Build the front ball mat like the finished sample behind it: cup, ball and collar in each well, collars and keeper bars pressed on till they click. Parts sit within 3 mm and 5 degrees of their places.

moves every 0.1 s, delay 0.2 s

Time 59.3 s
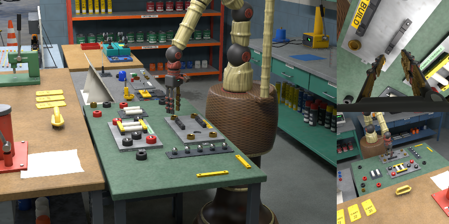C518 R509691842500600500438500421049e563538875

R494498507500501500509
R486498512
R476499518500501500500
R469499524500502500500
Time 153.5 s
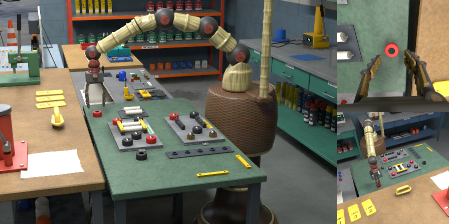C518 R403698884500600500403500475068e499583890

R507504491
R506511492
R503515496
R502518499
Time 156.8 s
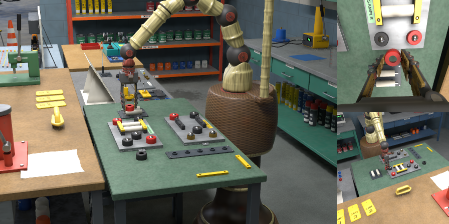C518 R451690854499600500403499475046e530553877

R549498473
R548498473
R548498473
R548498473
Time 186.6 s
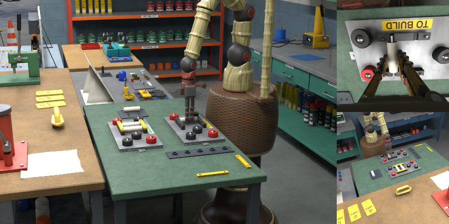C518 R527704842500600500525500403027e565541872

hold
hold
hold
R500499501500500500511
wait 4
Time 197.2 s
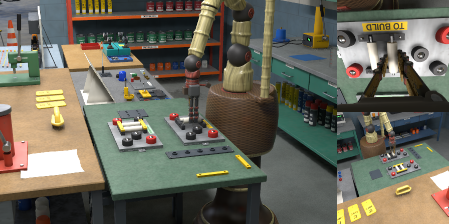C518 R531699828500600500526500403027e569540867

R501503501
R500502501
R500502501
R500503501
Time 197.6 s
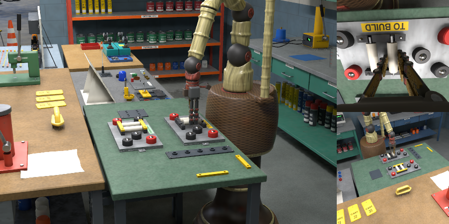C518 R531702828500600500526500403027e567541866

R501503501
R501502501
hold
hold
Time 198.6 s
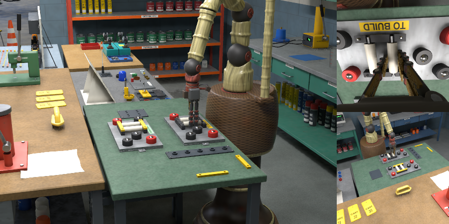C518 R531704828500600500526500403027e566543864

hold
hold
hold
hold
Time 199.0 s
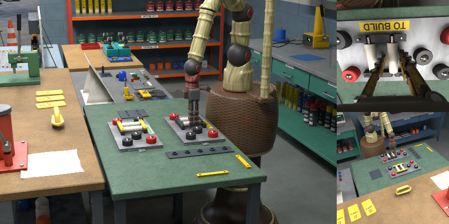C518 R531704828500600500526500403038e566543864

R500490501
R501481500
R504473493500495500500
R509472485500490500500
R513478472500485500500
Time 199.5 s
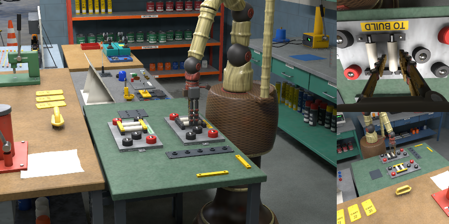C518 R531700828500600500526500403038e568541866

R517486462500482500500
R519493457500481499500
R520497457499481499500
R521498458499481499500
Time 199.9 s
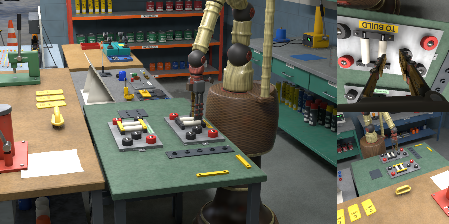C518 R536692817499600500544501410038e574538866

R521498458499481500500
R521498457499481500500
R520499456499481499500
R520499456499481499500
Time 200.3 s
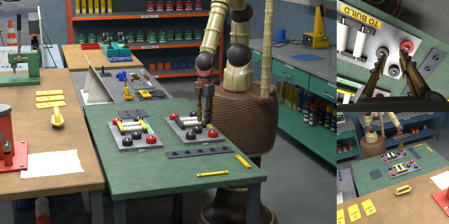C518 R544691800500600501565501424038e576540856

R520499457499481499500
R520499457499481499500
R520499457499481500500
R521499457499481500500
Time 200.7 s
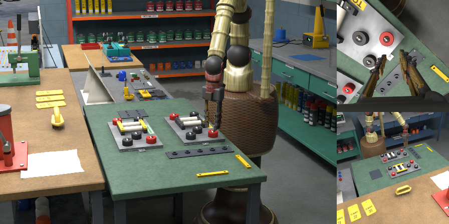C518 R553691781500600501583501445038e578544845

R521498457499481500500
R520498457499481499500
R520498457499481499500
R520498457499481499500
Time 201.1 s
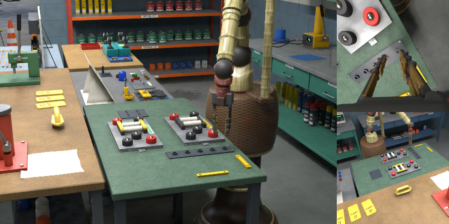C518 R562691760499600501596501473038e581549834

R520499458499481500500
R520500457499481500500
R520503460499482500500
R516508469499486500500
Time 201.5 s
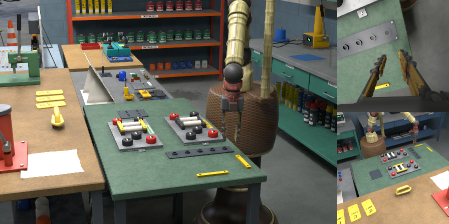C518 R571691741500600501600500502038e584556823

R510513480499490500500
R504512491499494499500
R501508499
R500503502
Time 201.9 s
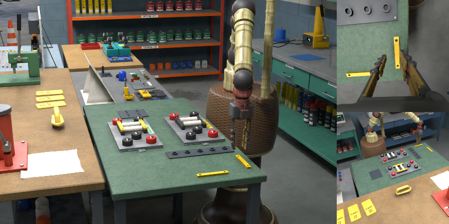C518 R578695727499600501597500523038e587565813

hold
hold
hold
R506499501
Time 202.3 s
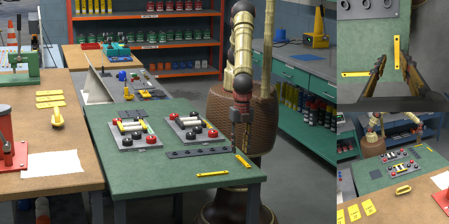C518 R578698726500600500597500525038e587567812

R510500501
R511501501
R508503500
R504511501500501500500
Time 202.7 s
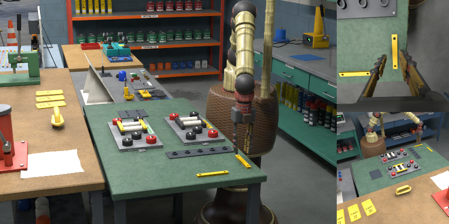C518 R580699726500600500597500525038e588567812

R502519501
R501520502
R501515501499500500486
R500508502
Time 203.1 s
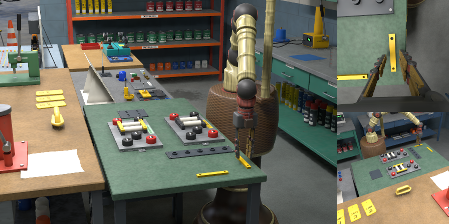C518 R582705726500600501597500524038e588570810

R500505502
hold
R501500501
hold
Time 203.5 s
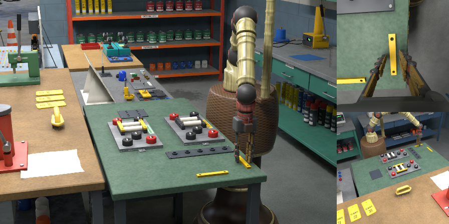C518 R582709726500600500597500524038e588572808

hold
R501498502500500500476
hold
hold
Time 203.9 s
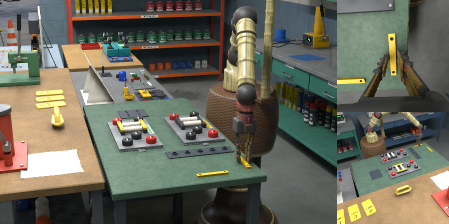C518 R582709726500600500597500524022e588573808

R500498501
hold
hold
hold
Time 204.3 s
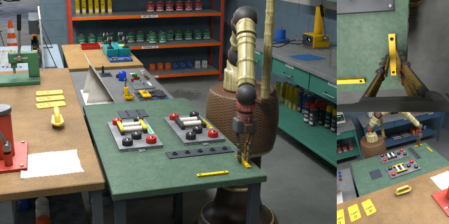C518 R582709726500600500597500524017e588573808

R501489502
R500479503
R499467507
R496463516
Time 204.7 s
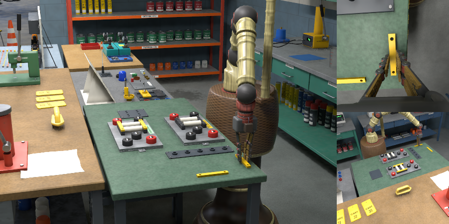C518 R582707726500600500597500524017e588572808

R491467530
R486478545
R483488553
R482493555
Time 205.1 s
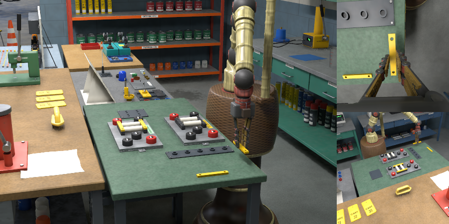C518 R580695732500600499597500524017e588561817

R482498555
R482499555501499501500
R482499555
R483498555
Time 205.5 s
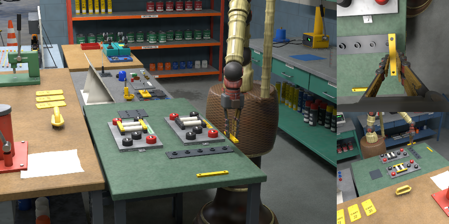C518 R572692755501600499597500524017e585551832

R483498555
R483499555
R482499555501500500500
R482499555
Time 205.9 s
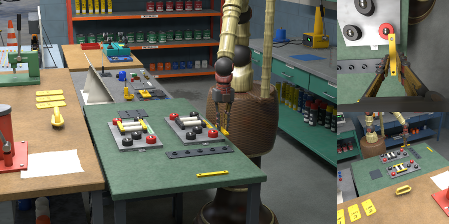C518 R563692781500600499597500525017e582544845

R482498554
R483498555
R483499555
R482499555
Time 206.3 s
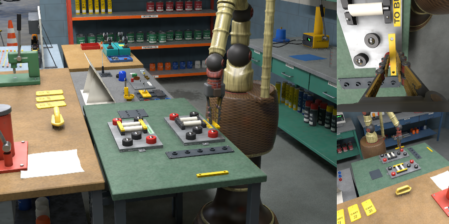C518 R555692803500600499597500525017e581539859

R482499555
R482499553
R485501545
R489502535
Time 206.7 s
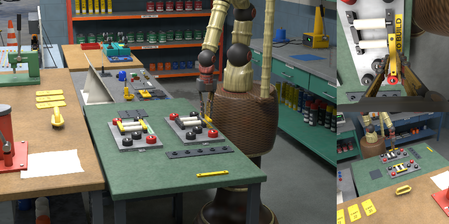C518 R547692826500600499597500525017e580535872

R494504520
R497506508
R499505501
R500502500
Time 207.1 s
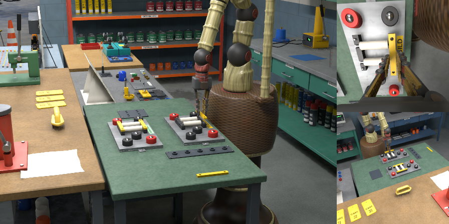C518 R543694839500600500597500525017e580535878

hold
hold
hold
hold
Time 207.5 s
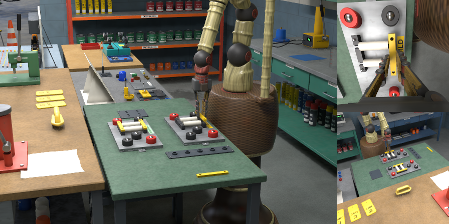C518 R543696838500600500597500525017e579536876

hold
R500500501
R501502501
R501504501
R501504501
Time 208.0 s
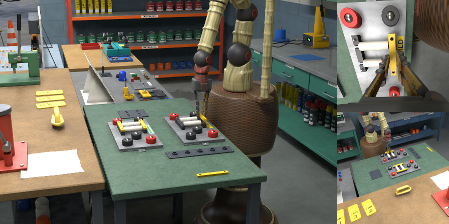C518 R543696839500600500597500525017e579536876

R501504501
R500504501
R500504501
R500504502
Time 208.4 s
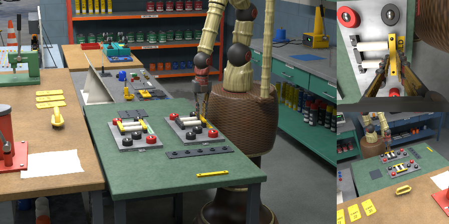C518 R543698838500600500597500525017e577537875

R500504502
R501506502
R501508502
R501510502
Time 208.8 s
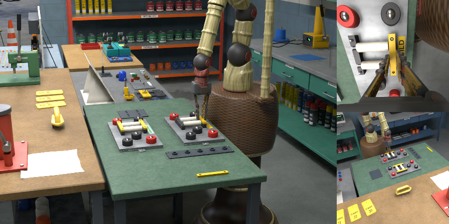C518 R543700838500600500597500525017e576538873

hold
hold
hold
R501504502
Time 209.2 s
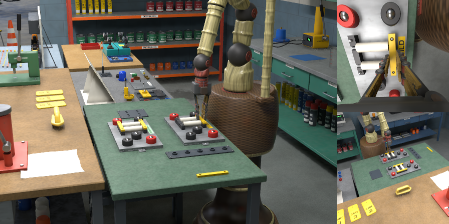C518 R543700838500600500597500525017e575538873

R501500502500500500511
hold
R501499502
hold
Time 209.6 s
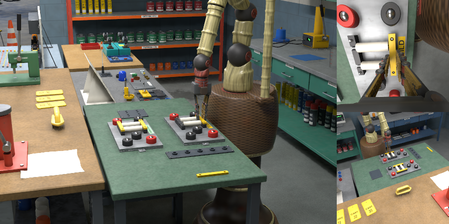C518 R543700838500600500597500525017e575538873

hold
hold
hold
hold
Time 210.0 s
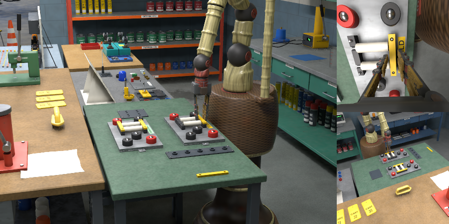C518 R543700839500600500597500525028e575538873

R501490501
R500482498500501500510
R500478487500505500500
R500480473500509500500
R500486458500513500500
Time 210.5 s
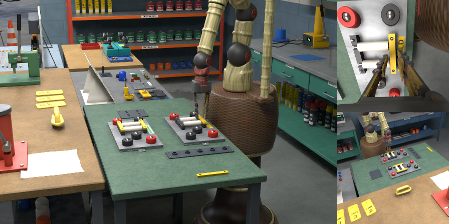C518 R543697838500600500597500524028e578536875

R499492449500516500500
R500497446499517500500
R500498445499518500500
R500498446499518499500
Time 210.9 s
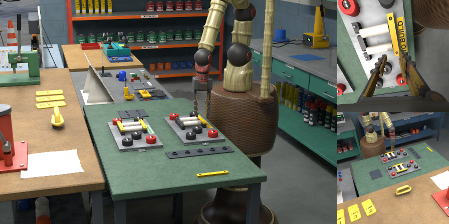C518 R543691822499600501600501507038e578536870

R500498446499518500500
R500499446499518500500
R500499445498517500500
R500499445498517500500
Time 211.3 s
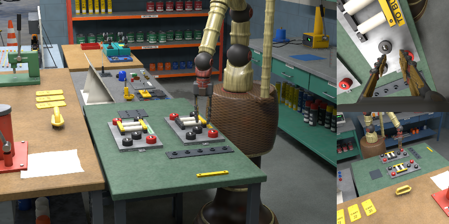C518 R543691798500600501598501481038e575540856

R500498446499518500500
R500498446499518500500
R499498446499518500500
R500498446499517500500
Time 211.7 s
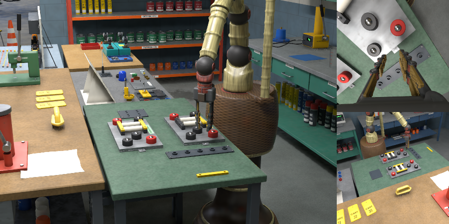C518 R543691774500600501590501456038e573547842

R500498445498517500500
R500498446498517501500
R499498446499518501500
R500498446499518500500
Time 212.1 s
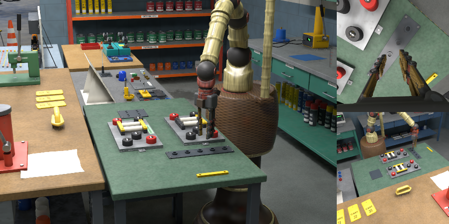C518 R543691754500600501578501437038e571555828

R500498446499517500500
R500498446499517500500
R500499446498517501500
R500500447498517501500
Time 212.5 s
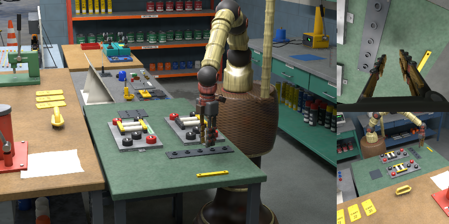C518 R543691727500600501556501417038e570568813

R500501450499517500500
R500507460499514500500
R500513474498510500500
R500513488
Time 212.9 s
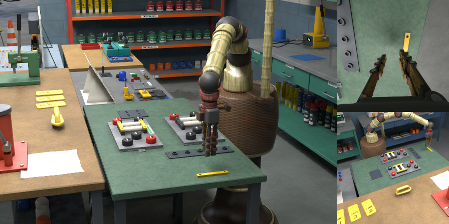C518 R543691704500600501533501406038e569586799

R500508498
R500503502499500501500
hold
hold
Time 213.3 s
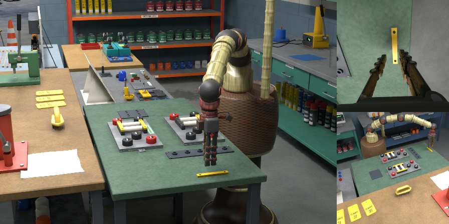C518 R543697696500600500525500403038e568596794

hold
R507499500
R513500499
R513500499
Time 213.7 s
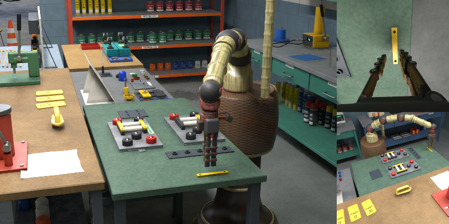C518 R542698696500600500525500403038e569597794

R509502500
R505512501
R502521502
R501522502
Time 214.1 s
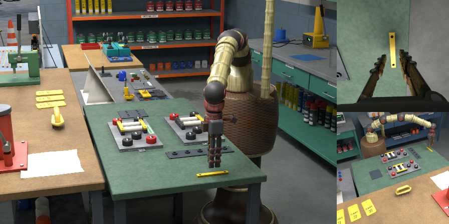C518 R547699695499600500525500403038e571597794

R500515502500499500486
R501508502
R501505503
hold
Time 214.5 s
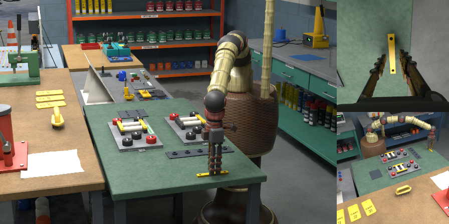C518 R547708695500600500525500403038e571602792

hold
R501498502500500500480
hold
hold
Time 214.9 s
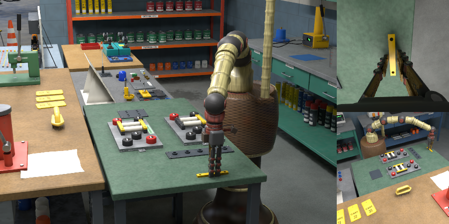C518 R547709695500600500526500403024e571603792

hold
hold
hold
hold
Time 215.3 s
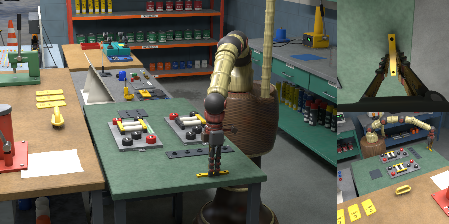C518 R547710695500600500526500403017e571603792

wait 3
R500497502
hold
R501497502
hold
hold
R501489502
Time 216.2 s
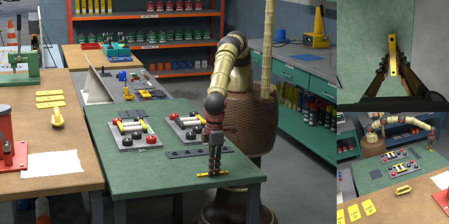C518 R547709695500600500526500403017e570603792

R500479503499501500500
R499467508499505500500
R498462516500509500500
R495465531500513500500
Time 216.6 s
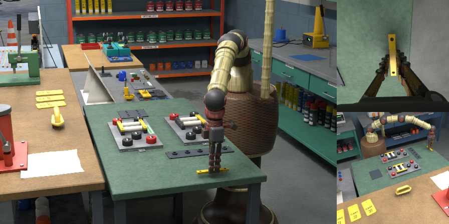C518 R547704695500600500524500403017e571600793

R491476545501516500500
R489487554501517499500
R488493555501517499500
R489497555501518500500
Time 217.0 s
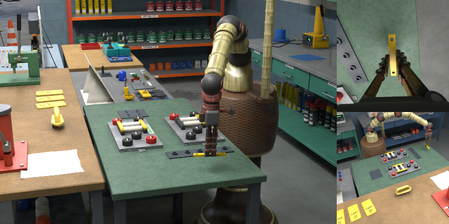C518 R544693709500600499504499400017e570582802

R489498555501518501500
R489498556501517500500
R488498556501517500500
R488498556501518500500
